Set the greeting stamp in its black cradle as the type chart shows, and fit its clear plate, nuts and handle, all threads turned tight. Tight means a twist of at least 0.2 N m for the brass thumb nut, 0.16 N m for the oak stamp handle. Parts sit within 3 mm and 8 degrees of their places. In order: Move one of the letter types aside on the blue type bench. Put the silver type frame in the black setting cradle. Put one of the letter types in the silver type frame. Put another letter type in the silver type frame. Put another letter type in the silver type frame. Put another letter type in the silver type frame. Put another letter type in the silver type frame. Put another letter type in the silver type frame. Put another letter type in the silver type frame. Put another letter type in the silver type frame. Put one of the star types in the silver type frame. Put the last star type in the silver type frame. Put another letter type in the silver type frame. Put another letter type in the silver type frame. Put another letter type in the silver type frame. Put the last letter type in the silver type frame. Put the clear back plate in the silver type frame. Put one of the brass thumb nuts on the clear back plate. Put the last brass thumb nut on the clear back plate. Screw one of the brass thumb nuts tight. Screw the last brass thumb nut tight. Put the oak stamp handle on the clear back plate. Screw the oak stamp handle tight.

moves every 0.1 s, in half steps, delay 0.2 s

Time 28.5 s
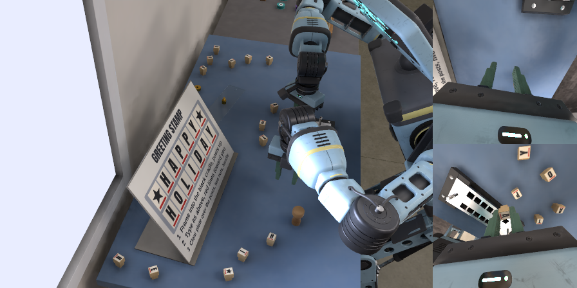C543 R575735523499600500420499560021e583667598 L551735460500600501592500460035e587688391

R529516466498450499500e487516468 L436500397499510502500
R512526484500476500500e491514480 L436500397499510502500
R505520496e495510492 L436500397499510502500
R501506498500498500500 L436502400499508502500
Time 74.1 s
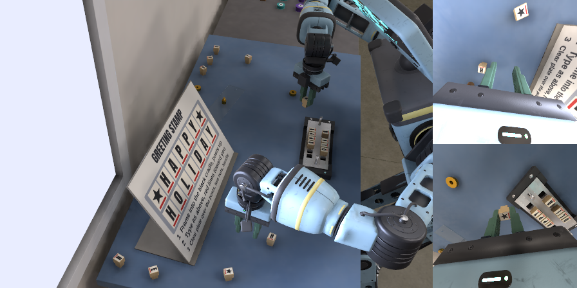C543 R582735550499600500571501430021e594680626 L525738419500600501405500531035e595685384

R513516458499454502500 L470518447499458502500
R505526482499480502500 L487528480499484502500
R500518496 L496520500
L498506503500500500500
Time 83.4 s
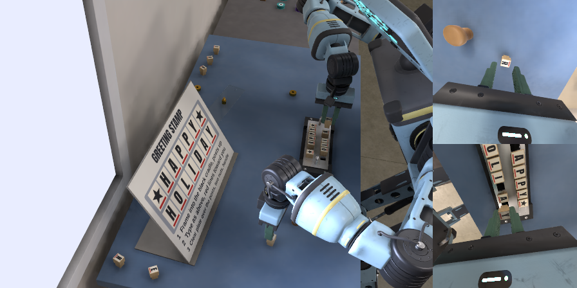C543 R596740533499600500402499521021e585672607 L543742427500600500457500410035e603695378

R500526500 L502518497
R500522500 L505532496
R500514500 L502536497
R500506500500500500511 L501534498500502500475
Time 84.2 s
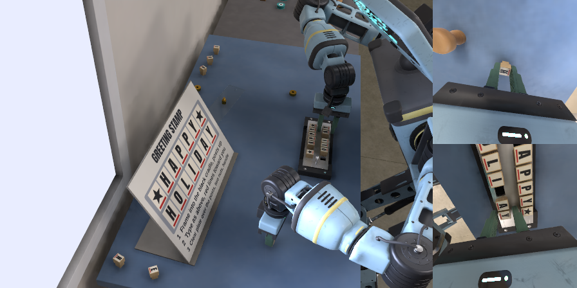C543 R596749533499600500402499520032e583676606 L544750426500600500456500410021e604697377

R500484500 L500486500
R499464502 L501464503500498500500
R498440506 L505436510500494500500e497476501
R495420516 L513418520500486500500
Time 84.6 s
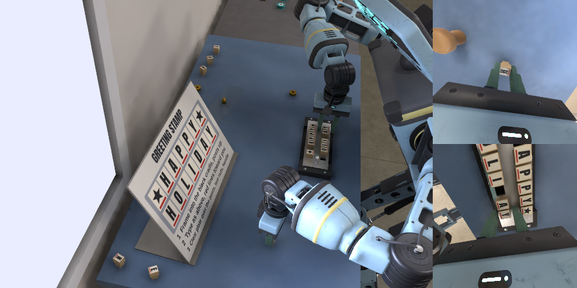C543 R596746533499600500402499520032e584674607 L544748426500600500456500410021e604696377

R487414542 L527418546500468500500
R477422569e555476578 L543432573501450498500
R471450590e564496593 L554460589499440497500
R466478602e568520598 L557486596499434497500e462478526
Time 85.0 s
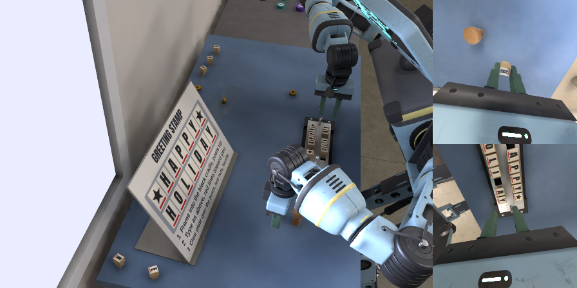C543 R594729539499600500402499520032e593667619 L548731434499600501474500404021e601690379

R464494605e570532590 L559500597501432498500e458474532
R465500603e571532579 L559502597501434498500
R466504604 L557500596501434498500
R466506604 L557500596501432498500
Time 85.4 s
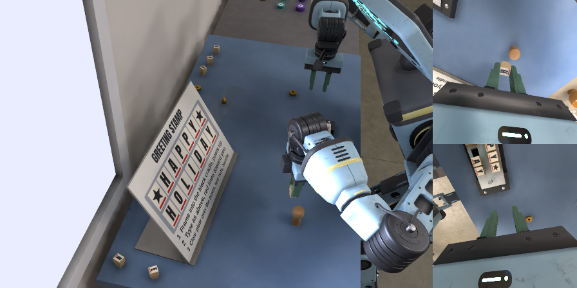C543 R587724562500600499402500520032e609673638 L561728455499600500523500403021e592685387

R468506598 L557500596501432498500
R472504589 L558500599500432500500e442464579
R475502572 L559500600500430500500e444458595
R482502550 L561500601501428498500e449462605
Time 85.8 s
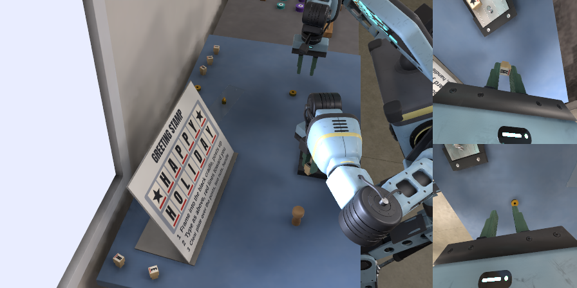C543 R581724582500600499402500520032e620679647 L572728473499600500563501422021e582681397

R489502531 L555514592501434498500e457470603
L542538572501448498500e468488584
R499500502 L526548548501466498500
L512546522501484498500
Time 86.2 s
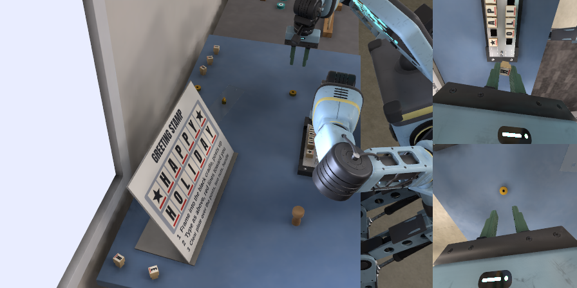C543 R578725594500600499402500520032e627682651 L587730497499600500595501468021e570672424

L501532506
L500514500
hold
hold
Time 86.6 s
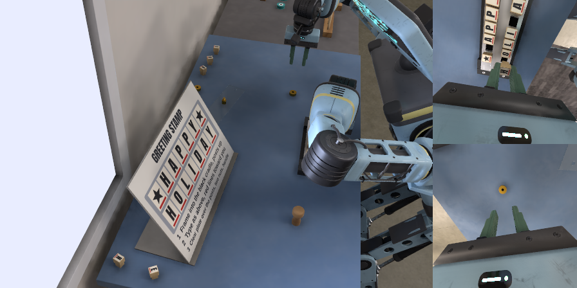C543 R578725594500600500402500520032e627682651 L589739502500600500598500479021e568676428

hold
L499512502
L498526503
L499530502
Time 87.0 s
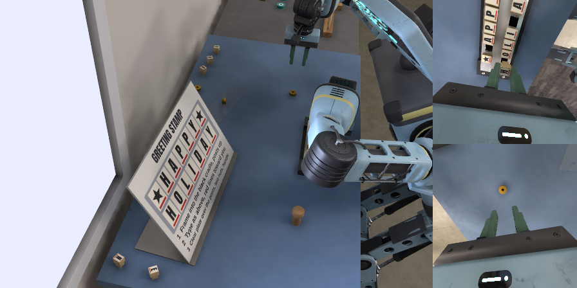C543 R578725594500600500402500520032e627682651 L589739502500600500598500479021e568676428

L500530500
L500526500502500501500
L500522500
L500514500
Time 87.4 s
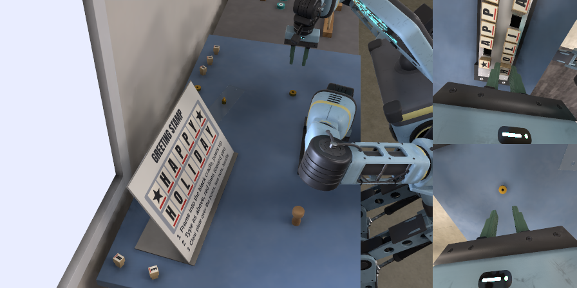C543 R578725594500600500402500520032e627682651 L589746502500600500598500479021e566679429

L500506500500500500511
hold
hold
hold
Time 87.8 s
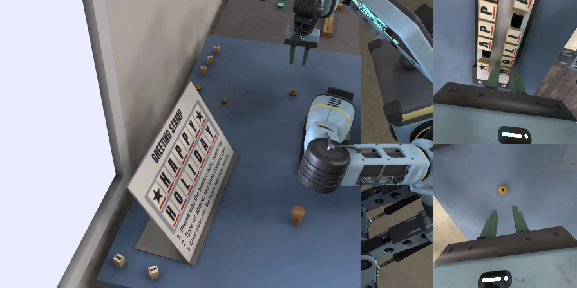C543 R578725594500600500402500520032e627682651 L589748502500600501598501479028e566681429

L500498500
L500486500
L500470500
L500450500e509464497
L500434500
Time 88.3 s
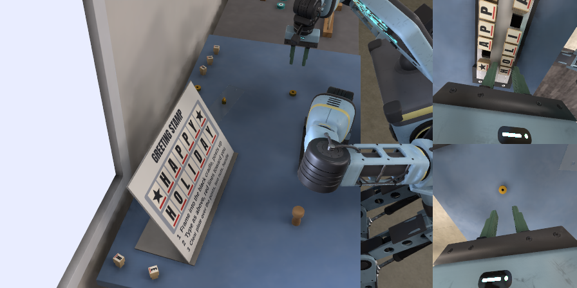C543 R578725594500600500402500520032e627682651 L589747502500600501598501479032e566681429

L500430500
L500434500
L497456501
L497482501
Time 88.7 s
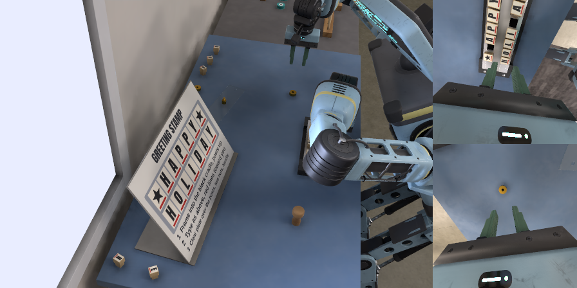C543 R578725594500600500402500520032e627682651 L589734502500600501598501478032e569673427

L500496500
hold
hold
L500500500
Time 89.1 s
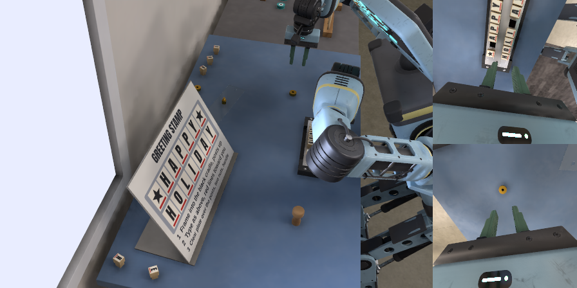C543 R578725594500600500402500520032e627682651 L589727502500600501598500479032e570670427

hold
B501496505
B504487513
B506479521
B508474525
B508473527
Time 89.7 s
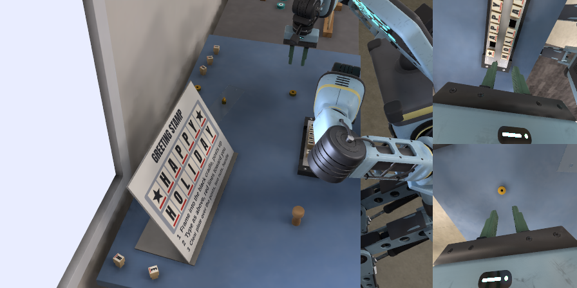C543 R576725594499600500402499518032e624682653 L589727502500600501598501480032e571670427

B507476524
B505482519
B503490511
hold
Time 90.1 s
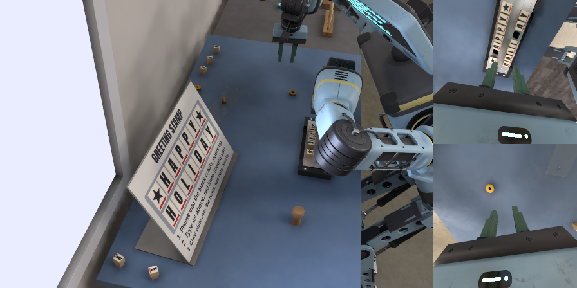C543 R567725599500600500401500511032e611682661 L587727508500600501599500488032e575670432

hold
hold
hold
hold
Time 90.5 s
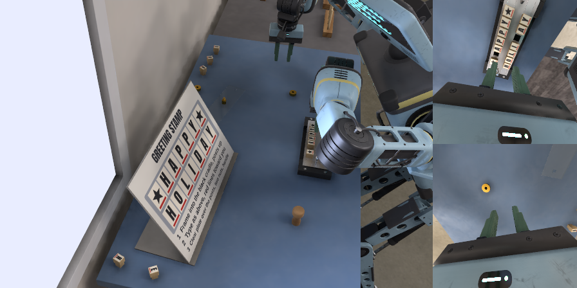C543 R565725599500600500400500509032e608682662 L587727509500600501599500490032e576670432

hold
hold
R492500502500514500503 L495500482
R480500506500532500500 L488498459
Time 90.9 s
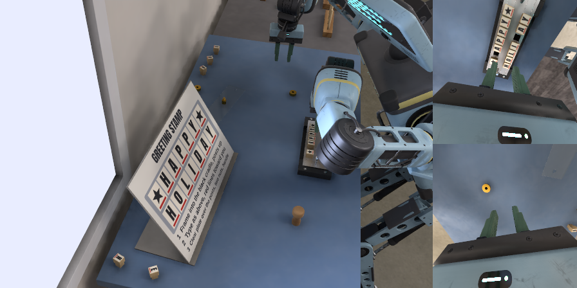C543 R565725599500600500400500509032e608682662 L587727509500600501599500490032e576670432

R465500506500552500500 L478498431
R454498509500570500500 L471496408
R446498513500584500500e481490485 L466496390e570524395
R441498514500594500500e479488484 L462496381e583526396
